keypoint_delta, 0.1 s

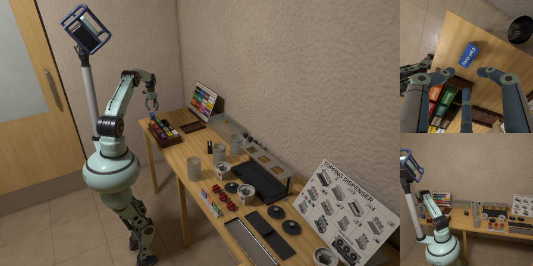R -424 999 2033, -2 100 0, 92 2 40, 49, tips 0 -33 147, 28 16 146, -28 16 147. Base. Camera 1130, -2 53 85, 100 5 0

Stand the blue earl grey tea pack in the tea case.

R486525522501502497510500500t500500500i500500500m501500499
